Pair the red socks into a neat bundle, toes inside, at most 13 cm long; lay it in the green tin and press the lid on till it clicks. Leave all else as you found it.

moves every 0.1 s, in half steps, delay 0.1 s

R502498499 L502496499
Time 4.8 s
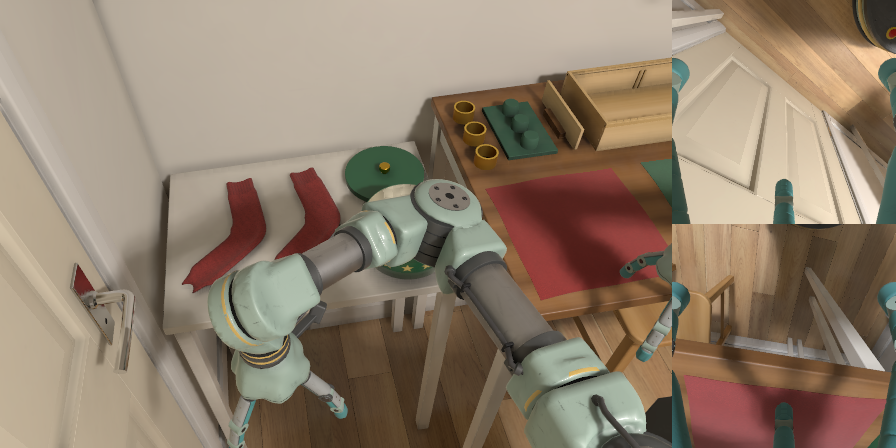C549 R613685365500600500401500516142t500418647i571541647m429541647e681639361 L474685333500600500599500484142t500582647i571459647m429459647e528642374

Le508490504
Le511466504
L503498498e512440503
R502498496 Le514426502
Le514420499
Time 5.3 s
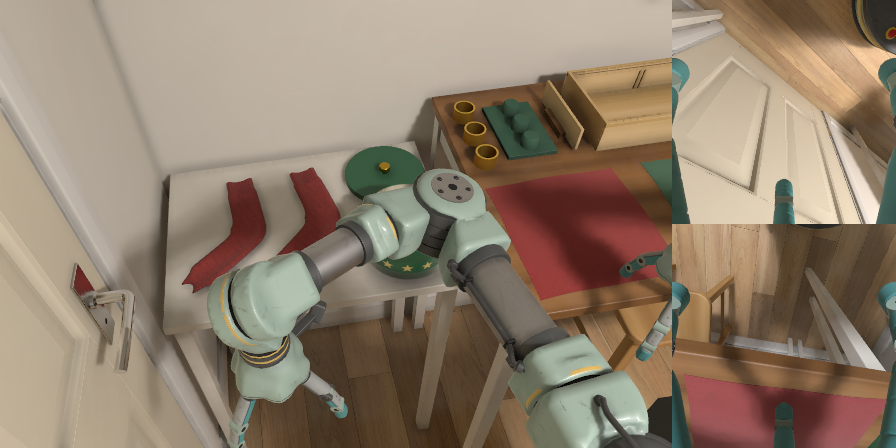C549 R613685366500600500401500516142t500418647i571541647m429541647e681640361 L474685333500600500599500484142t500582647i571459647m429459647e529635374

L500496497e513412494
Le513408490
Le510404484
Le508412481
hold
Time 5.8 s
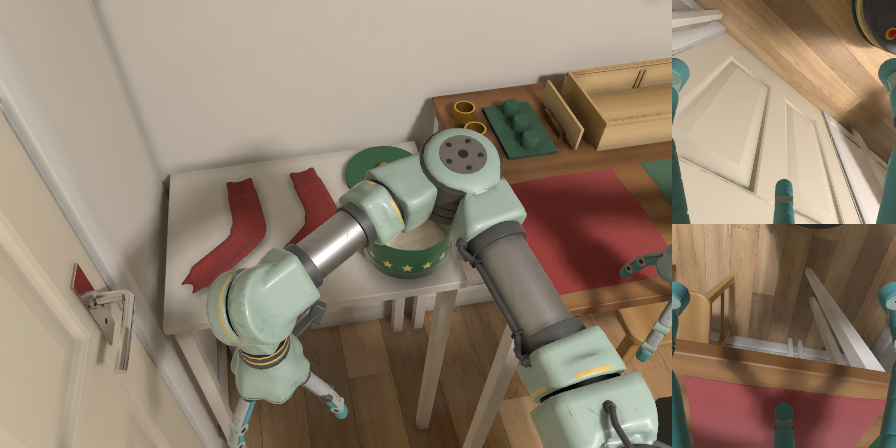C549 R613685365500600500401500516142t500418647i571541647m429541647e681640361 L474685333500600500599500484142t500582647i571459647m429459647e531617372

hold
hold
hold
hold
hold
B500501498
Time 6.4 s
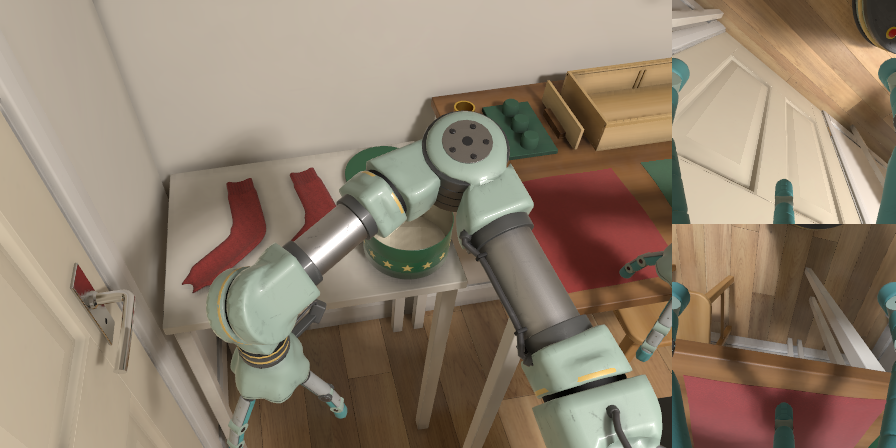C549 R613685365500600500401500516142t500418647i571541647m429541647e681640361 L473685333500600500599500484142t500582647i571459647m429459647e531613371

B498505492
B496512482
B494519471
B493526460
B492533449
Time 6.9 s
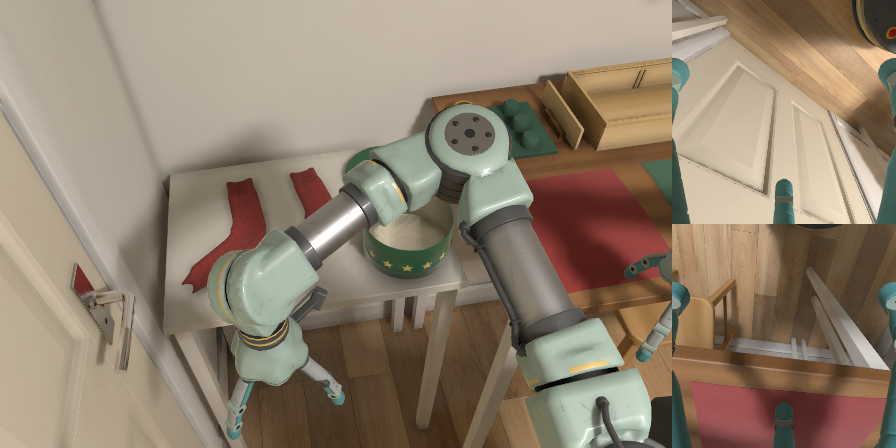C549 R613685364500600500403500523142t500418647i571541647m429541647e681640355 L472685342500600500597500477142t500582647i571459647m429459647e531613375

B490539440
B489544432
B488548426
B488552421
B488554417
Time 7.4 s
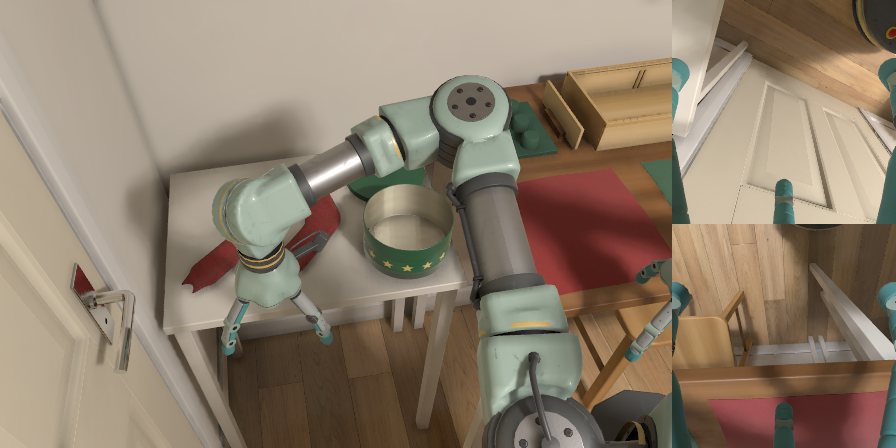C549 R612685361500600500410500543142t500418647i571541647m429541647e678640340 L470685370500600500590500457142t500582647i571459647m429459647e535613388

B488555415
B487555414
B487555415
B487554418
B488551422
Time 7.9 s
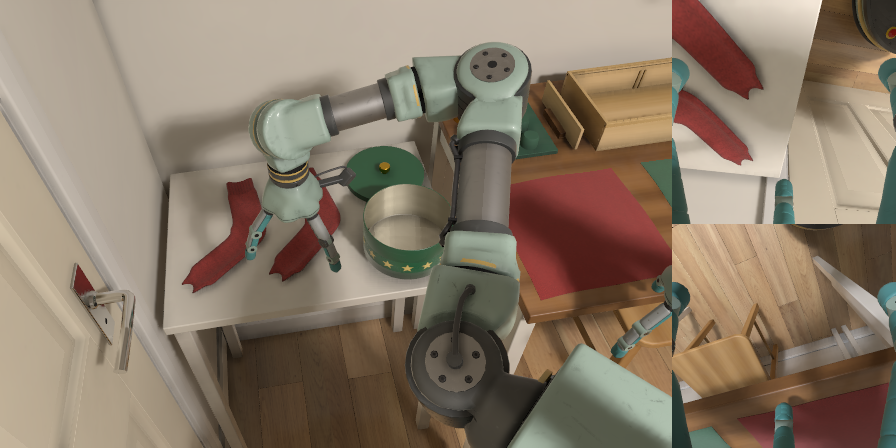C549 R611685357500600500428500570142t500418647i571541647m429541647e665640314 L478685411500600500572500430142t500582647i571459647m429459647e547613408

B489547428
B490542435
B491536443
B492530452
B493524463
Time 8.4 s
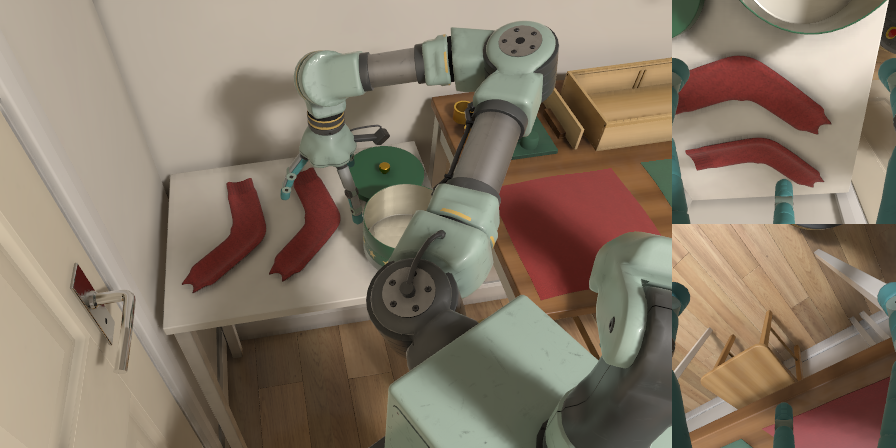C549 R609685355500600500446500584142t500418647i571541647m429541647e652640301 L492685436500600500555500416142t500582647i571459647m429459647e558613418

B495517474
B497510485
hold
hold
hold
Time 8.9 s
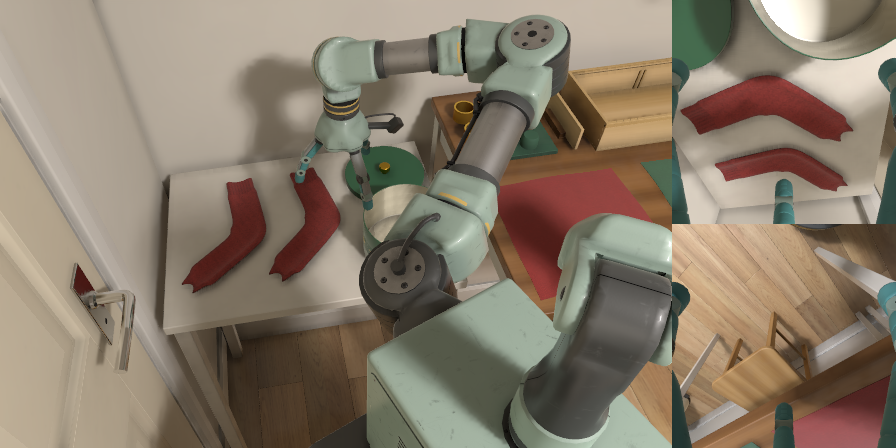C549 R608685354500600500450500587142t500418647i571541647m429541647e649640298 L496685442500600500550500414142t500582647i571459647m429459647e561613420

hold
hold
L490498503500504500500t500497500i497502500m503502500
L482498507500510500500t500488500i490506500m510506500
L464500516500522500500t500488500i490506500m510506500
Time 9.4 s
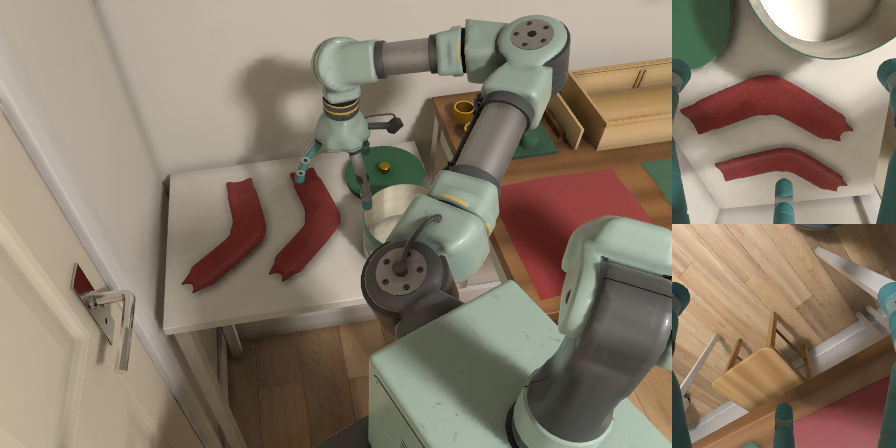C549 R608685354500600500450500587142t500418647i571541647m429541647e649640298 L495685442500600500549500413138t500578647i567461647m433461647e560613421

L446502525500534500500t500490500i490505500m510505500
L431508532500544500500t500493500i490505500m510505500
L422514537500548500500t500495500i490506500m510506500
L419520539502550499500t500495500i491506500m509506500
L417524541502552499500t500494500i491506500m509506500e413500531
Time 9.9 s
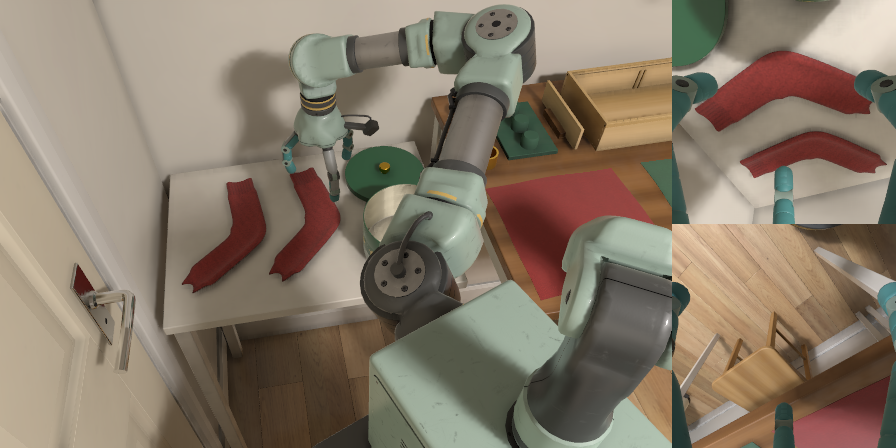C549 R608685354500600500450500587142t500418647i571541647m429541647e649640298 L484687447500600499528499404108t500565647i552470647m448470647e550611426

L417528541503552500500t500493500i490506500m510506500e408504530
L417530541501552502500t500492500i490506500m510506500e409508527
L417532541501552502500t500491500i490506500m510506500
L416530542501552502500t500491500i490506500m510506500
L416532542500552500500t500492500i489506500m511506500
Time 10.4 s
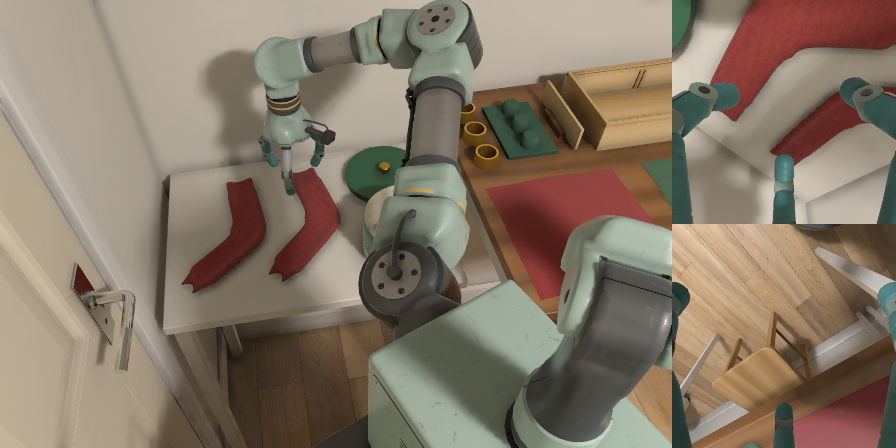C549 R608685354500600500450500587142t500418647i571541647m429541647e649640298 L467694457500600499490499400075t500552647i537479647m463479647e528612432

L417532541502550499500t500491500i489506500m511506500
L417532541502550499500t500488500i495503500m505503500
L416530539503550500500t500488500i495503500m505503500
L416530539501552502500t500487500
L417530541501552502500t500496499i492504498m508504498
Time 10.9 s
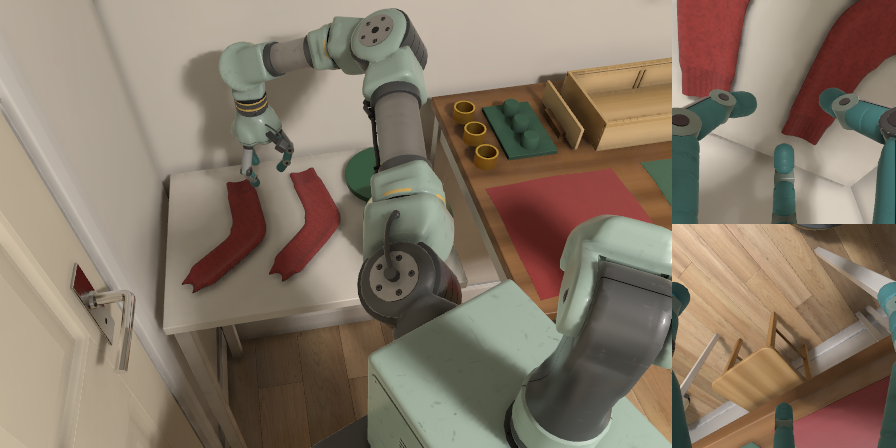C549 R608685354500600500450500587142t500418647i571541647m429541647e649640298 L451700465500600499458500409048t500535647i527485647m473485647e509617434

L420530538501550502500t500488496i483510493m517510493
L428526535503544500500t500497500i501499500m499499500
L443520528503536500500
L458512518502526499500
L477506510
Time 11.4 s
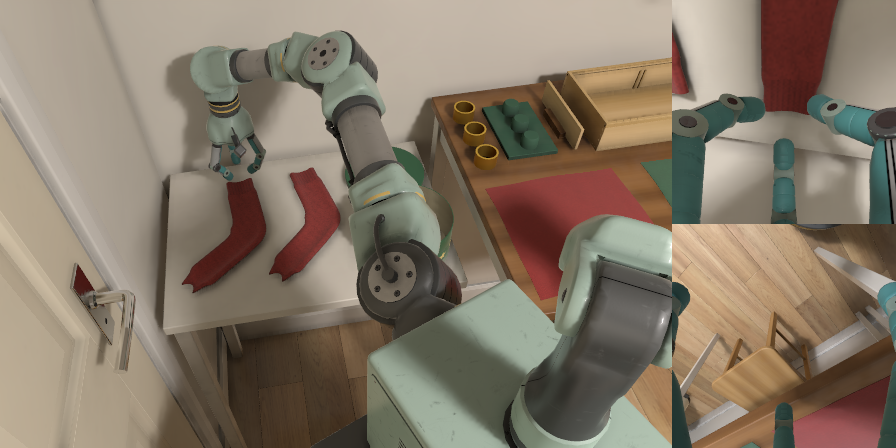C549 R608685354500600500450500587142t500418647i571541647m429541647e649640298 L439705471500600500435500424040t500529647i524486646m476486646e495624434

hold
L494498499501502502500
hold
hold
hold
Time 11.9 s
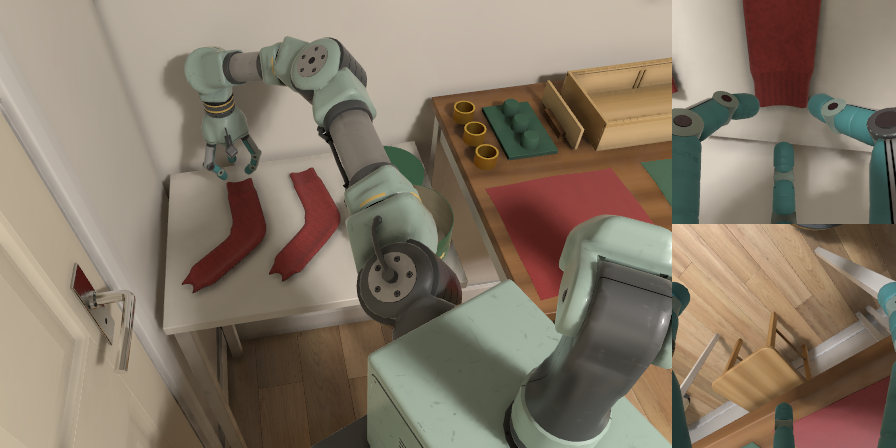C549 R608685354500600500450500587142t500418647i571541647m429541647e649640298 L437706472500600500432500427044t500530647i526485647m474485647e491626433

hold
hold
L501496494
L501494494
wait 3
L499500496
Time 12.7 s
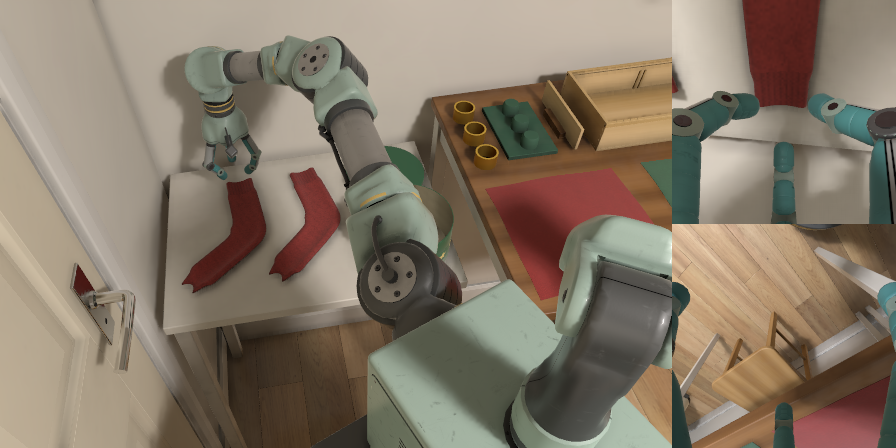C549 R608685354500600500450500587142t500418647i571541647m429541647e649640298 L437706472500600500432500427044t500530647i526485647m474485647e492626433

L500506497
L500518497
L500530497500502500500
L502542496
L503550498
L503552498
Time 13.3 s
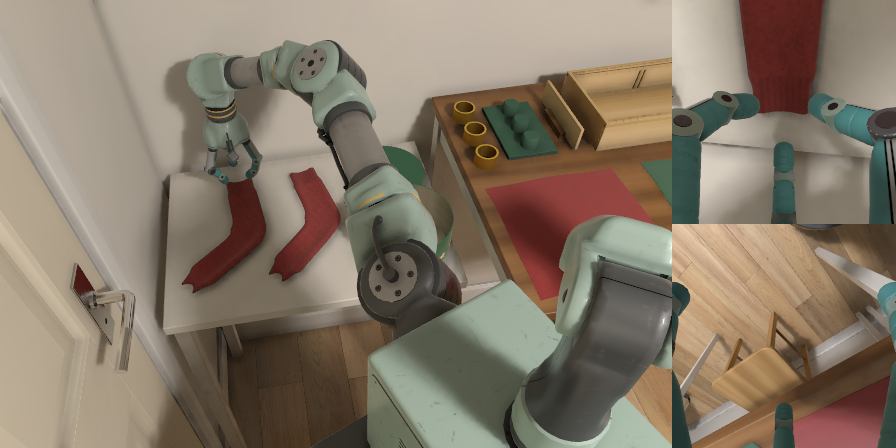C549 R608685354500600500450500587142t500418647i571541647m429541647e649640298 L437710472500600500432500427044t500530647i526485647m474485647e491628433

L502548496500502500500t500495500i496502500m504502500
L500536497t500494500i496503500m504503500
L500524497t500494500i496503500m504503500
L500512497t500494500i496503500m504503500
Lt500494500i495502500m505502500
